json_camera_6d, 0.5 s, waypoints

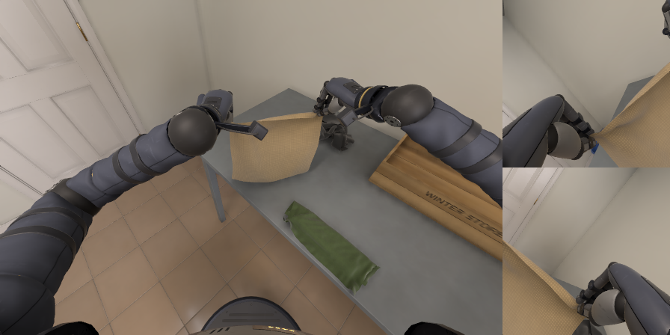R 189 -162 548, -19 20 96, -34 -93 13, 0, tips 14 38 125, 22 49 125, 3 50 126, -13 47 122, -27 49 109. L -59 -124 517, 5 17 98, -7 98 -16, 0, tips 14 -37 125, 19 -51 126, 4 -48 126, -12 -47 122, -28 -49 110. Base. Head 0 50. Camera 615, 0 -64 -77
{"right": {"position": [0.189, -0.162, 0.548], "rotation": [-0.921, 0.303, -0.245, -0.341, -0.931, 0.129], "gripper": 0.000, "thumb": [0.014, 0.038, 0.125], "index": [0.022, 0.049, 0.125], "middle": [0.003, 0.050, 0.126], "ring": [-0.013, 0.047, 0.122], "little": [-0.027, 0.049, 0.109]}, "left": {"position": [-0.059, -0.124, 0.517], "rotation": [0.996, 0.063, -0.058, -0.072, 0.984, -0.165], "gripper": 0.000, "thumb": [0.014, -0.037, 0.125], "index": [0.019, -0.051, 0.126], "middle": [0.004, -0.048, 0.126], "ring": [-0.012, -0.047, 0.122], "little": [-0.028, -0.049, 0.110]}, "base": [0.000, 0.000, 0.000], "head": [0.001, 0.873]}

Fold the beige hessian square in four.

{"right": {"position": [0.197, -0.183, 0.544], "rotation": [-0.858, 0.396, -0.328, -0.447, -0.890, 0.092], "gripper": 0.000, "thumb": [0.018, 0.063, 0.115], "index": [0.020, 0.037, 0.120], "middle": [0.005, 0.042, 0.123], "ring": [-0.013, 0.047, 0.122], "little": [-0.027, 0.049, 0.109]}, "left": {"position": [-0.027, -0.097, 0.472], "rotation": [1.000, 0.007, -0.009, -0.008, 0.984, -0.177], "gripper": 0.000, "thumb": [0.017, -0.061, 0.116], "index": [0.019, -0.038, 0.121], "middle": [0.005, -0.042, 0.123], "ring": [-0.012, -0.047, 0.122], "little": [-0.028, -0.049, 0.110]}, "base": [0.000, 0.000, 0.000], "head": [0.001, 0.873]}
